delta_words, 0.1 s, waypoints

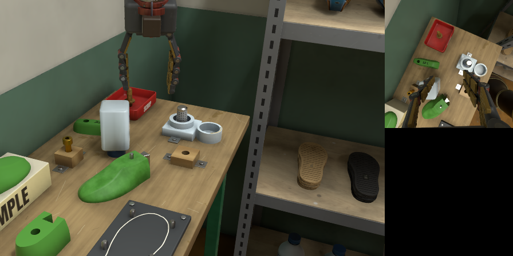R -73 316 782, -4 97 24, 99 0 15, 78. Camera 465, 3 47 88, 100 -6 0

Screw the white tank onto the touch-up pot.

R left 49 down 3 near 38 tipnear 11 cw 2 tipright 1 open 9
